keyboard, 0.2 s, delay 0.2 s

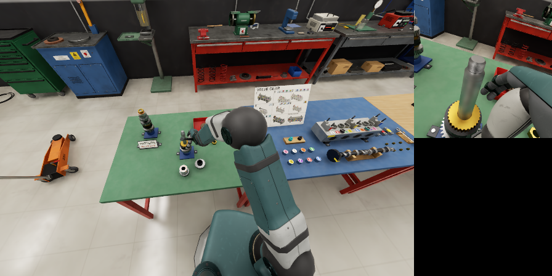R -117 699 524, -44 90 2, 5 0 100, 80, tips 15 0 124, 21 94 126, 4 94 126. Base. Camera 842, 0 79 62, 100 0 0

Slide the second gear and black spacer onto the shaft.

> d28 f19 s28 e1
